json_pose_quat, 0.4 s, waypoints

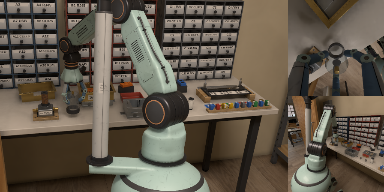R 329 386 87, 0 0 -100, -82 -58 0, 47, tips 0 -30 145, 28 16 146, -28 16 146. Base. Camera -1046 99 740, 91 -2 -41, 0 -100 6
{"arm": {"position": [0.329, 0.386, 0.087], "rotation": [0.001, 0.888, -0.460, -0.002], "gripper": 0.047, "thumb": [0.000, -0.030, 0.145], "index": [0.028, 0.016, 0.146], "middle": [-0.028, 0.016, 0.146]}, "base": [0.000, 0.000, 0.000]}

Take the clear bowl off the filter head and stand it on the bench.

{"arm": {"position": [0.331, 0.387, 0.067], "gripper": 0.033, "thumb": [0.000, -0.007, 0.135], "index": [-0.005, -0.001, 0.128], "middle": [0.004, -0.001, 0.128]}}
